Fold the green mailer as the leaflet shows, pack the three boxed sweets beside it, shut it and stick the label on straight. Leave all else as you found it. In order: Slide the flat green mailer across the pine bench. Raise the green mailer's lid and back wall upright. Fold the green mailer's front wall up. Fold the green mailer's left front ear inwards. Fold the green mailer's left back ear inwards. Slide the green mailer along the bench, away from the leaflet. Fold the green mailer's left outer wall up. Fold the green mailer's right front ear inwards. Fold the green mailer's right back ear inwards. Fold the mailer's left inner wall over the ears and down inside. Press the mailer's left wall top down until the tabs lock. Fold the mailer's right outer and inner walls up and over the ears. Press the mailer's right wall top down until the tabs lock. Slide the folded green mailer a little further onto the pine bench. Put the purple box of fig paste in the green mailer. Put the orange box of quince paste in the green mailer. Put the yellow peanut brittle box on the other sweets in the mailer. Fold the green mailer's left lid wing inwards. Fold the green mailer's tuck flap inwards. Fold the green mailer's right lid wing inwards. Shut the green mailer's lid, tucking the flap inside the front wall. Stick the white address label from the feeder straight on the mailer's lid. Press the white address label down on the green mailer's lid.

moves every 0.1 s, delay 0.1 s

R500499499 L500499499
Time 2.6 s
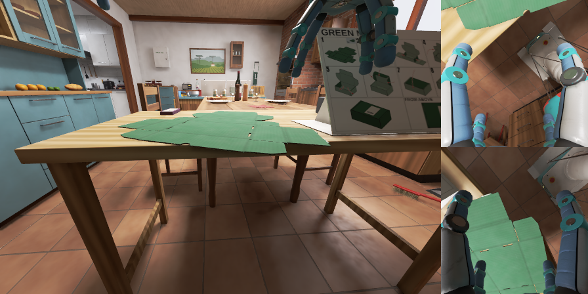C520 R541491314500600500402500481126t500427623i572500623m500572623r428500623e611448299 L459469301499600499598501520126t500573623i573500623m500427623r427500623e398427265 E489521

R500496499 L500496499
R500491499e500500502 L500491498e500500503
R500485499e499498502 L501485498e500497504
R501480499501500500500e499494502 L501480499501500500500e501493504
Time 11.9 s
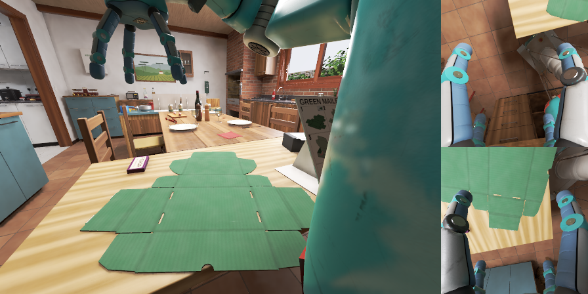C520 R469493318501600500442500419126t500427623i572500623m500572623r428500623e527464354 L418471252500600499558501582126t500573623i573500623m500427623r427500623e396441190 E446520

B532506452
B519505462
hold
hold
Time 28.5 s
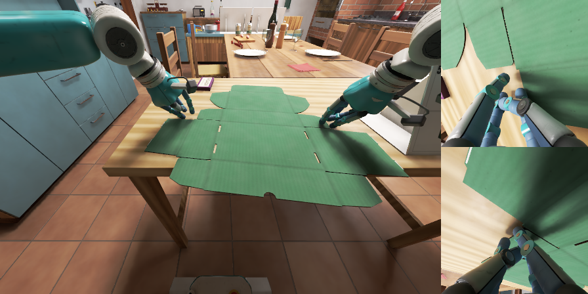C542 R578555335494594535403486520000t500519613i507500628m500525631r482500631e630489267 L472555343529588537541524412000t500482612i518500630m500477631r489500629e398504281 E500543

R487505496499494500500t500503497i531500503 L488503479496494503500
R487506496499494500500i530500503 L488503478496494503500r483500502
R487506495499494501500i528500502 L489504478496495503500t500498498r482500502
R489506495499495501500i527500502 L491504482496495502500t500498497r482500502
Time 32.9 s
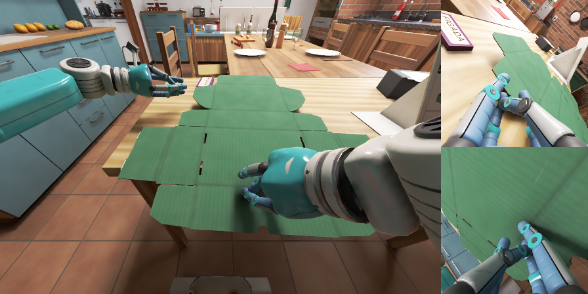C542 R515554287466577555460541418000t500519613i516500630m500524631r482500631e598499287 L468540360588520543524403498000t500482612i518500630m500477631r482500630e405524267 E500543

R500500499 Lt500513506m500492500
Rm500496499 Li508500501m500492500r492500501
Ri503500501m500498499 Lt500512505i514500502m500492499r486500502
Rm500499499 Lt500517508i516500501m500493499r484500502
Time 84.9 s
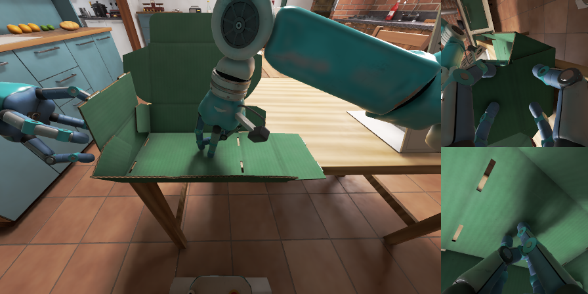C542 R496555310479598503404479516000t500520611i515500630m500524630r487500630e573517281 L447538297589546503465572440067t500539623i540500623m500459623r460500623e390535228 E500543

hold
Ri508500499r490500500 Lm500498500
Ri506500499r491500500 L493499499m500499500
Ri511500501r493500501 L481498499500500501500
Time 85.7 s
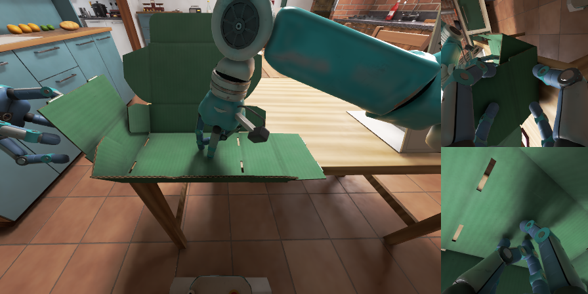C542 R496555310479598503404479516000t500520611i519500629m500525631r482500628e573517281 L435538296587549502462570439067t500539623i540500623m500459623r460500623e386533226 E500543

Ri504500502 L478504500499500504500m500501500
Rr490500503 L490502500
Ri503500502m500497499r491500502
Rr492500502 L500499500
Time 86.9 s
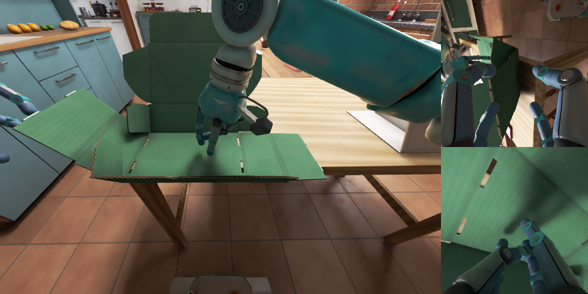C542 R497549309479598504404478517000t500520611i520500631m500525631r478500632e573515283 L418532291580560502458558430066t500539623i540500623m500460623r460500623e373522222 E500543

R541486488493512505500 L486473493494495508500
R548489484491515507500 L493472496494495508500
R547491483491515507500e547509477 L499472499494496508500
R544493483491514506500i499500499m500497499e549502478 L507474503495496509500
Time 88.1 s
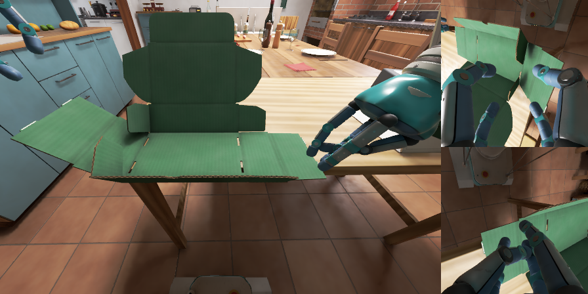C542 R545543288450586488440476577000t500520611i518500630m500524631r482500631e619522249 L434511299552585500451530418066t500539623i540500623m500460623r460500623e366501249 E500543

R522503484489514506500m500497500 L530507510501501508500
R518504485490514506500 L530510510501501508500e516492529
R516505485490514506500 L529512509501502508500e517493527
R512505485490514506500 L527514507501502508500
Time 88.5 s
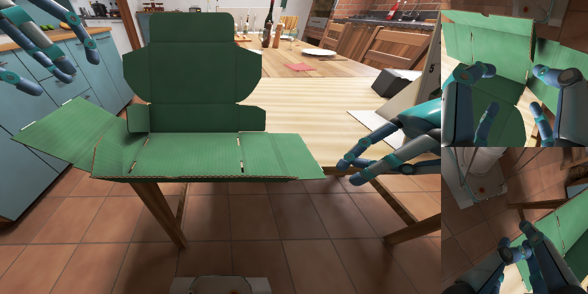C542 R554545282440579487461485591000t500520611i518500630m500525631r482500631e626522233 L447515304541591500446524419066t500539623i540500623m500460623r460500623e373499263 E500543

R509505486490514505500 L526517506501502508500
R506506488490514505500 L525520505501502508500
R503506488490514505500 L523522504502503508500
R499506490491515505500m500497499 L521524503502503509500
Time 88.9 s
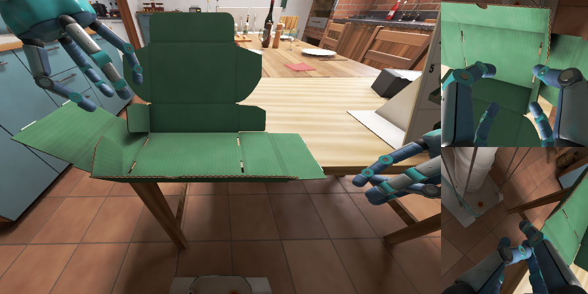C542 R558548275430571490485499599000t500520611i518500630m500525631r482500631e627523217 L460526307527596500439517422066t500539623i540500623m500460623r460500623e386500275 E500543

R495505491491515505500e490508476 L519525502501503509500e520501514
R492505492491515505500 L517526501501503509500e517496513
R489505493491515505500 L515528500501503508500e517500510
R485505495491515505500 L513529498501503508500
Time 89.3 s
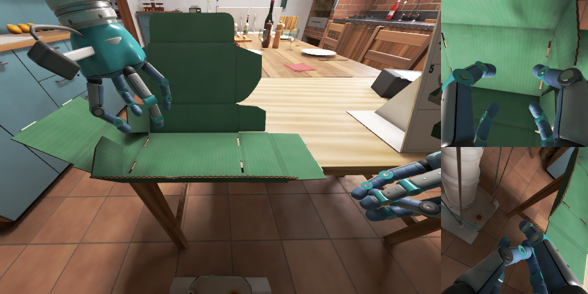C542 R554551272423564498508513599000t500520611i518500630m500524631r482500631e623527207 L467538307514599500434509425066t500539623i540500623m500460623r460500623e395500281 E500543

R482505497491515505500 L510530497501503509500
R478504498491515504500 L508530496500503509500
R475504500492516504500m500497500 L507529496500502508500
R472503501492516504500 L504523497
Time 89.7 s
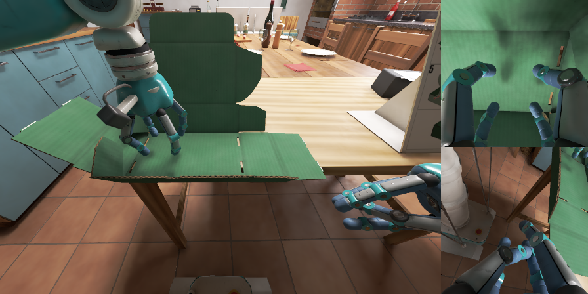C542 R546553272420560506526526593000t500520611i518500630m500524631r482500631e617530203 L471550306502600500430501428066t500539623i540500623m500460623r460500623e401504282 E500543

R469503502492516504500 L501516498500501501500
R465502504492516503500 L500512499
R465501508492515503500e464518499 L500509500
R477497517493508502500e475515515 L500507500
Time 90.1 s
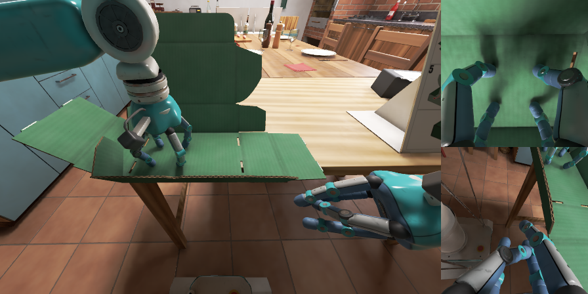C542 R532554274420557518546538580000t500520611i518500630m500525631r482500631e606537199 L471557306500600500429500429065t500539623i540500623m500460623r460500623e404507282 E500543

R491493525494501501500e491510533
R501490529494497501500m500497499
R503489530493496501500
R499491530492496499500
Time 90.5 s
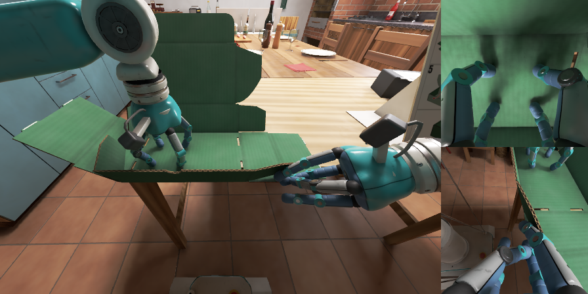C542 R528552284419558514547547575000t500520611i517500630m500525631r482500631e599542211 L471557306500600500429500429065t500539623i540500622m500461623r460500623e403507282 E500543

R492494530491495497500 Li500500501m500499501
R484496526491495495500
R478496521492497493500
R473496515494498492500
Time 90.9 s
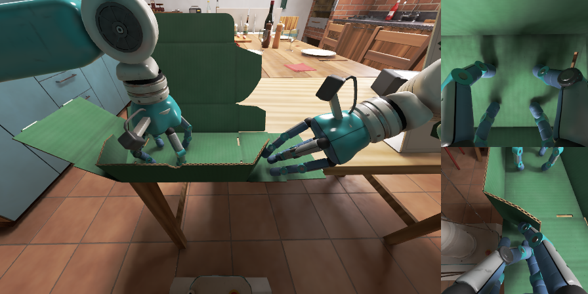C542 R523550296422563501545554571000t500520611i515500630m500524631r482500631e598541233 L471557306500600500429500429065t500539623i540500622m500461623r460500623e403507282 E500543

R470495511495498492500 Li500500502
R470495509496498492500
R470496507497498493500i503500501m500497500 Lr500500501
R469496506497499493500
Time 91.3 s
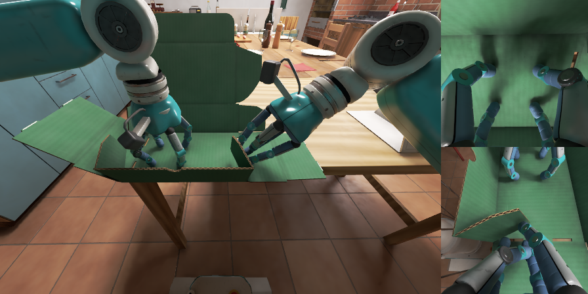C542 R511548300431572494549553569000t500520611i516500630m500524631r482500631e589538249 L471557306500600500429500429065t500539623i540500623m500461623r460500623e403507282 E500543

R471495506498499494500i503500501 L499507499m500498501
R482496503499499497500i501500500
Ri499500500
R500499500i499500500 Li501500501
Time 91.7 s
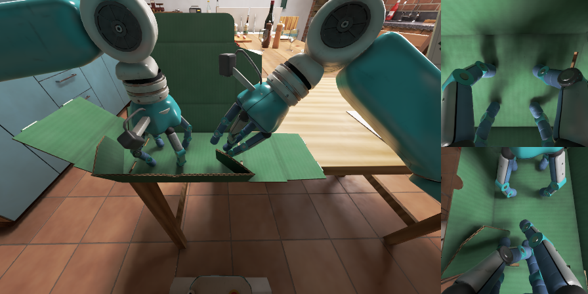C542 R501547301436577491552551568000t500520611i518500631m500525631r482500631e580536258 L471557306501600500429500429065t500539623i539500623m500461623r460500623e403507282 E500543

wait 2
Rm500497499
Rr499500499
Lm500497501
hold
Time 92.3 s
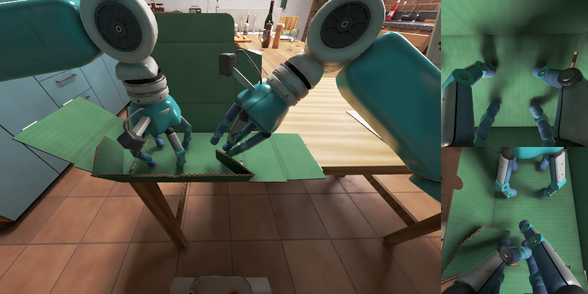C542 R501547302436576491552551568000t500520611i518500631m500524631r483500631e580536258 L471557306501600500429501429065t500539623i540500623m500461623r460500623e403507282 E500543

Rr500500499
Rr499500500
hold
Rr499500501
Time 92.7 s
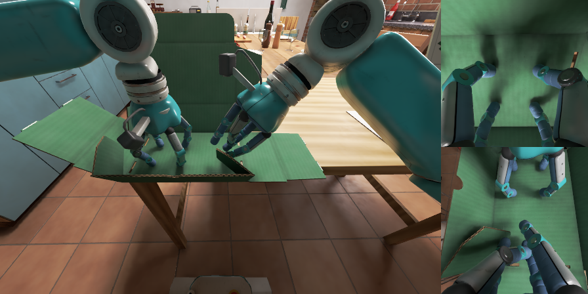C542 R501547302436576491552551568000t500520611i518500631m500524631r483500629e580536258 L471557306501600500429501429065t500539623i540500623m500461623r460500623e403507282 E500543

hold
Rm500497500r500500501 Lm500496501
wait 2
Rr498500501
Li502500501
Lm500496500
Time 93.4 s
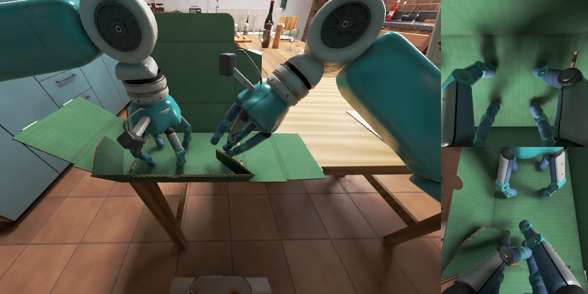C542 R501547302436576491552551568000t500520611i518500631m500525631r482500631e580536258 L471557306501600500429501429065t500539623i540500623m500461623r460500623e403507282 E500543

Rr501500500
Rr502500499 Lr499500501
Rm500497499r503500499
Rr501500499
R502499500r497500500
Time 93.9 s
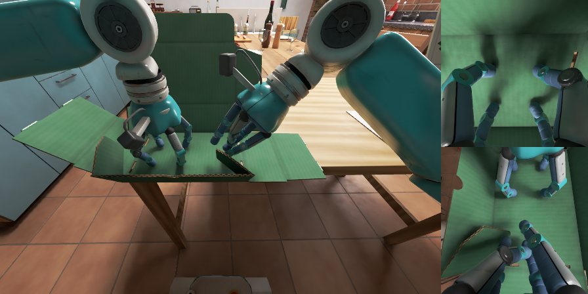C542 R501547302436576491552551568000t500520611i518500631m500525631r485500630e580536258 L471557306500600500429500429067t500539623i540500623m500459623r460500623e403507282 E500543

R516499496501501501500r495500501
R531500492501501503500
R539499492501501505500 L499507499500499501500
R539497494501500506500m500497499 Lm500499501
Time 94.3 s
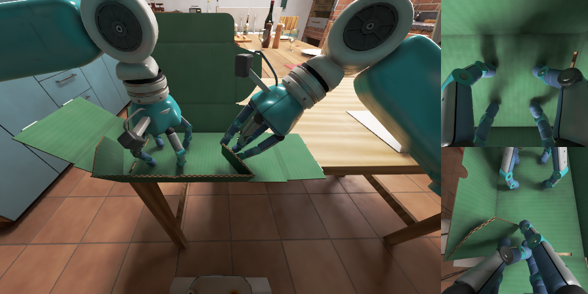C542 R508547300434575492551552568000t500520611i518500631m500524631r482500631e586537254 L471557306500600500429500429067t500539623i540500623m500459623r460500623e403507282 E500543

R539496498502500506500i501500500r501500500e523502479
R538495506501500506500i497500499
R529493523500500507500i495500499m500497500
R521492540499499508500i497500499 Lm500500501
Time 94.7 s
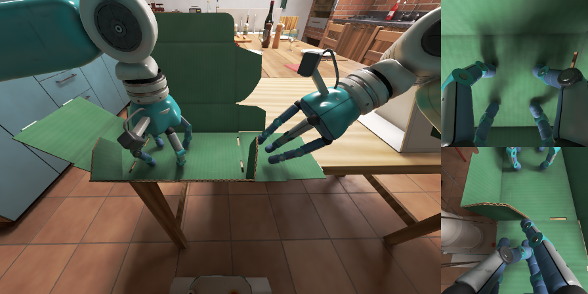C542 R525545300427569494547555569000t500520611i520500631m500524630r481500631e597538246 L471557306500600501429501429067t500539623i540500623m500459623r460500623e403507282 E500543

R518494547501497507500r501500500
R519496547505496506500 Lm500501500
R519498547508496505500
R516501548510496506500m500497499
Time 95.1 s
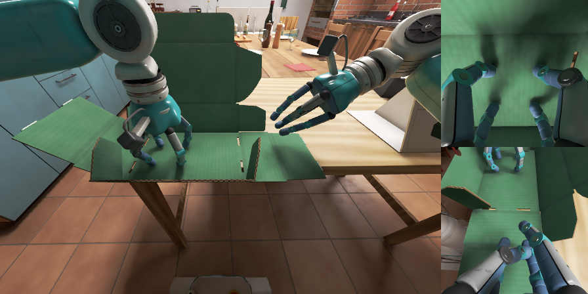C542 R535542321420560493536557574000t500520611i517500630m500524631r482500631e597530260 L471557306500600501429501429067t500539623i540500623m500459623r460500623e403507282 E500543

R508506547510495508500 Lm500502500
R497512545509495509500
R480517535503496511500 Li502500502
R468519522497497511500 L499507499r498500500
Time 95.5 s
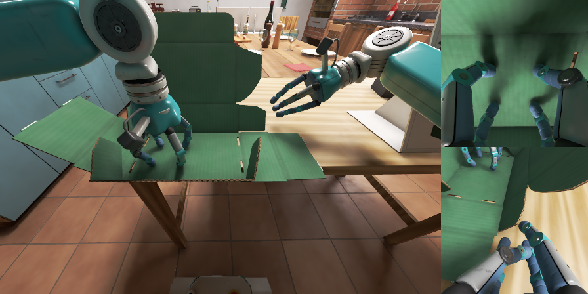C542 R536546341413549494523551583000t500520611i517500630m500524630r482500631e589522274 L471557306500600501429501429067t500539623i540500623m500459623r460500623e403507282 E500543

R471510502498501505500 Lm500503500
R482497485501505498500
R493488474503508494500
R498485471504509493500m500497500 Lm500503500
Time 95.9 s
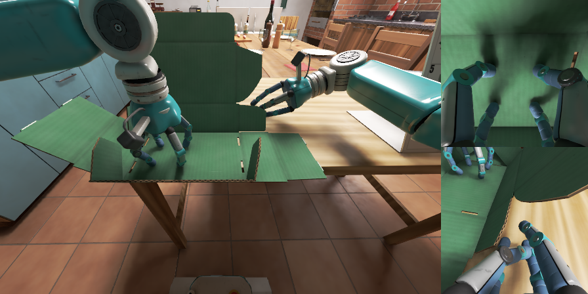C542 R525548340411545496523553582000t500520611i517500630m500524630r482500631e586527269 L471557306501600500429501429066t500539623i539500623m500459623r460500623e403507282 E500543

R500489469502509492500r501500500 Lm500503500
R500495468498508492500 Li503500501
R500502468495506492500r501500499
R498506469493505492500r503500499 Lm500504500r499500501
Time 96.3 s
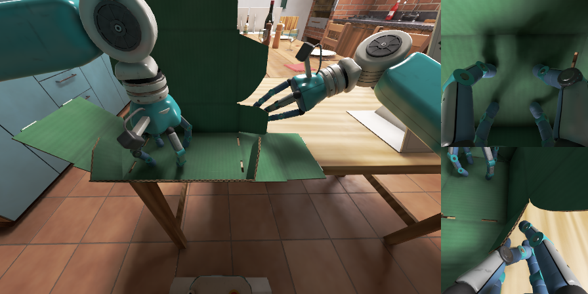C542 R525545328416554507538548579000t500520611i517500630m500525631r484500631e591534258 L471557306501600500429501429066t500539623i539500623m500459623r460500623e403507282 E500543

R489503473495504492500r501500499
R478499479499502491500m500497499r496500501 Li504500501
R470498490502501490500r495500501e484502505
R467499500503502490500r496500501
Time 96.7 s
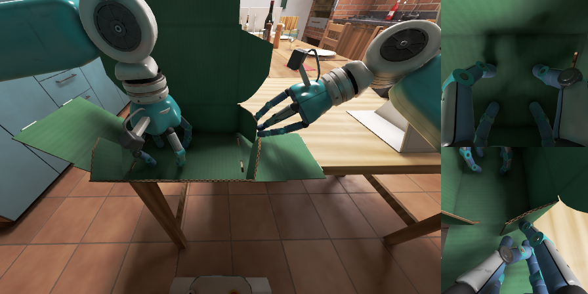C542 R521547316425565509550547573000t500520611i517500630m500524631r486500630e592537251 L471557306501600500429501429066t500539623i539500623m500460623r460500623e403507282 E500543

R467500508503502490500
R470500512502501491500i500500501
R481499509501501494500
Ri502500501 Li504500502
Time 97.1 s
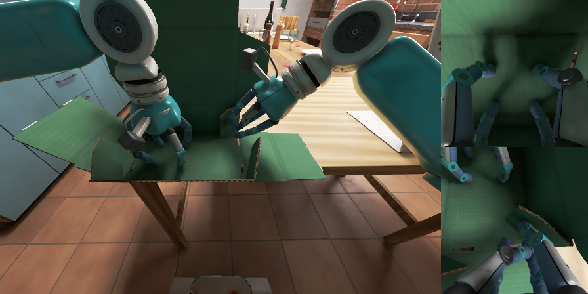C542 R507547319436575514557536574000t500520611i516500630m500524631r482500630e582535259 L471557306500600501429501429066t500539623i540500623m500460623r460500623e403507282 E500543

R500500501i500500499m500497500
Ri502500500
Ri499500500
R500499500i504500501
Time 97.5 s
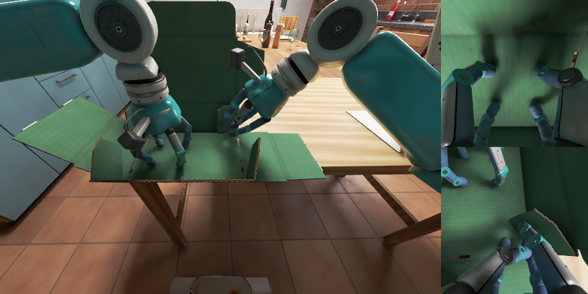C542 R506547319437576515559534574000t500520611i515500630m500525631r482500630e581534260 L471557306501600500429501429065t500539623i539500623m500461623r460500623e403507282 E500543

Ri504500501
hold
Rm500497499
Ri505500500
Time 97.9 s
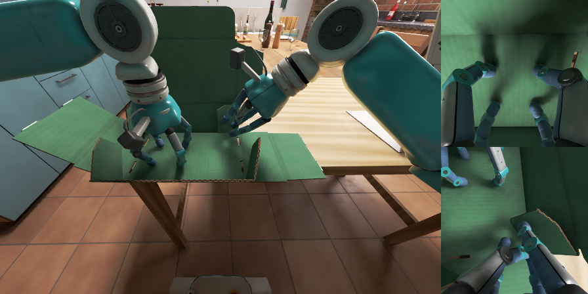C542 R506547319437576515559534573000t500520611i516500631m500525631r482500630e581534260 L471557306501600500429501429065t500539623i539500623m500461623r460500623e403507282 E500543

Ri505500500
Ri505500500 Lm500501499
Ri506500500
Ri506500500
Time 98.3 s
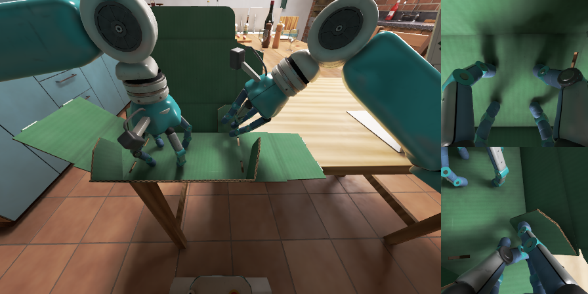C542 R506547319437576515559534574000t500520611i515500630m500524631r482500630e581535260 L471557306500600500429501429064t500539623i540500623m500462623r460500623e403507282 E500543

Ri507500500 Li505500501m500498500r499500500
Ri507500500m500497500
Ri508500499 Lm500498501
hold
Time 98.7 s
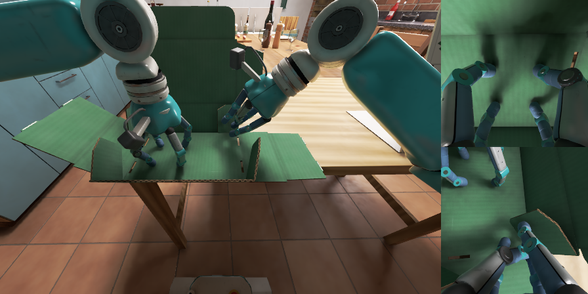C542 R506547319437576515559534574000t500520611i516500630m500524631r482500630e581535260 L471557306500600500429500429064t500539623i540500623m500461622r460500623e403507282 E500543

hold
Ri505500498 Li504500502
Ri504500500
Rm500497499
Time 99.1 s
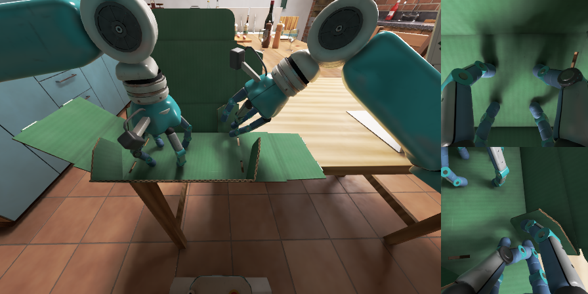C542 R506547319437576515559534573000t500520611i521500628m500525631r482500630e581535260 L471557306501600500429501429065t500539623i540500623m500461623r460500623e403507282 E500543

Ri502500501 Lr499500501
Ri501500501
R502499500i500500501 Lm500498501
R515496495500499504500i500500501 Lr498500501
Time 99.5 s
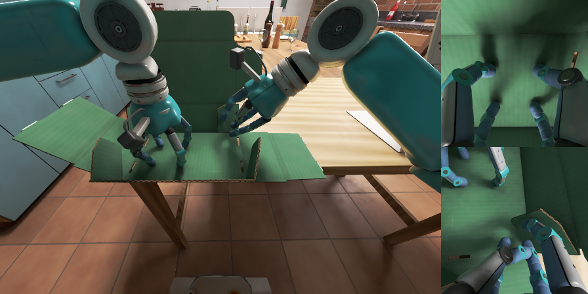C542 R506547319437576515559534574000t500520611i522500629m500524631r482500630e581535260 L471557306501600500429501429065t500539623i540500623m500461623r460500623e403507282 E500543

R532493490499499509500i499500501
R541491491499499509500i499500501
R542490495500499507500i496500500 Lr498500501
R541494500501499506500i494500499m500497500
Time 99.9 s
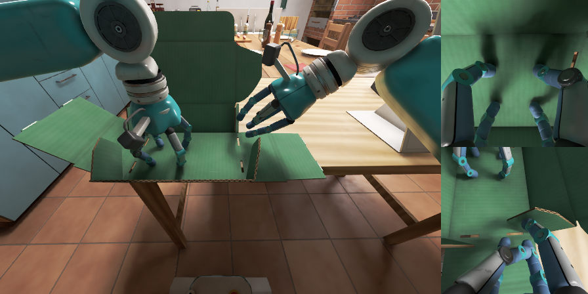C542 R517545316430570513554540574000t500520611i522500630m500524631r482500630e590536254 L471557306500600500430501429065t500539623i540500623m500461623r460500623e403507282 E500543

R540500505501500506500i496500500
R526501505i497500500 Lm500497500
R509500502500500501500i499500500 Li505500502
Ri500500501
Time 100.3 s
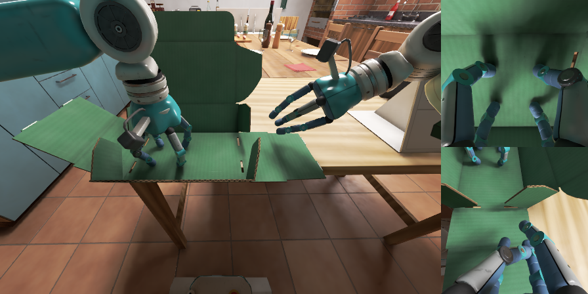C542 R533543318425564514551544574000t500520611i517500630m500525631r482500630e599536248 L471557306500600500429501429065t500539623i540500623m500461623r460500623e403507282 E500543

hold
Lm500500501
Lm500501500
R499499501i501500500m500497499
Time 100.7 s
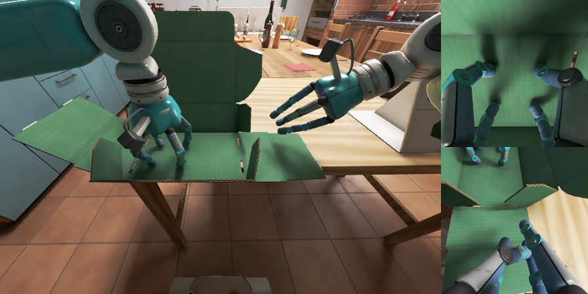C542 R533543317424564514550544574000t500520611i518500631m500525631r482500630e599536248 L471557306500600500429500429067t500539623i540500623m500459623r460500623e403507282 E500543

R499500501i500500499
Ri501500500
Ri500500499 Lm500501500
Ri501500500
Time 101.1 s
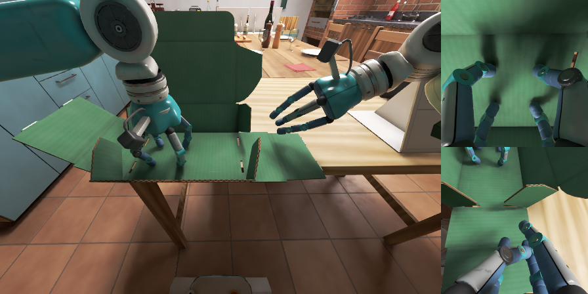C542 R533544318425564514550544574000t500520611i518500631m500524631r482500630e599536248 L471557306500600500429500429066t500539623i540500623m500459623r460500623e403507282 E500543

hold
Rt500492504i506500500m500509499r494500500
Rt500488506i506500500m500508499 Lm500501500
Rt500488506i510500501m500517501r494500500
